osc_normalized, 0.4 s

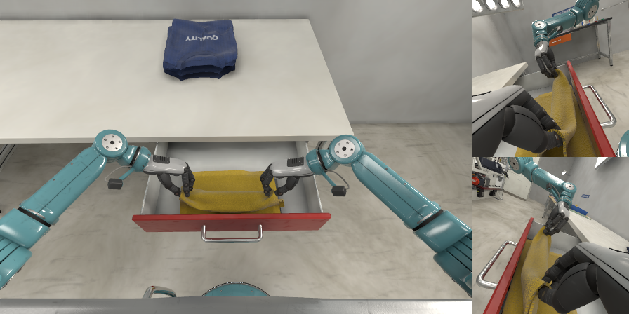R 406 -101 777, -25 26 -93, 32 93 18, 1, tips 16 41 123, 21 57 124, 4 56 123. L 405 142 778, -35 -26 -90, -36 93 -13, 0, tips 14 -37 125, 18 -50 125, 4 -50 126. Base. Head 0 56. Camera 138 0 1352, 56 0 -83, 0 -100 0

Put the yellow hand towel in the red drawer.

[0.099, 0.000, -0.082, 0.002, -0.037, 0.001, 1.00, 0.000, 0.000, 0.000, 0.000, 0.000, 0.000, 0.000, 0.000, 0.000, 0.093, -0.006, -0.069, -0.003, -0.019, -0.002, 0.99, 0.000, 0.000, 0.000, 0.000, 0.000, 0.000, 0.000, 0.000, 0.000, 0.000, 0.000, 0.000, 0.000, 0.000]
